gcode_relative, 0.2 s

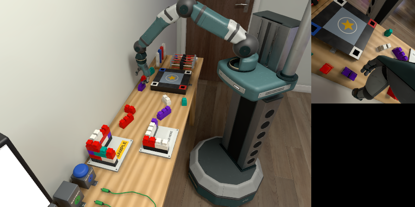R 500 -416 113, 38 -48 -79, -48 63 -61, 52, tips 15 14 124, 21 80 125, 4 81 125. Base. Camera 765 744 845, -23 -74 -63, -94 34 -6

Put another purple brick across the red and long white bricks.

G91 G1 X-1.5 Y-11.0 Z-16.7 A0.6 B0.6 C-0.2 S51.9
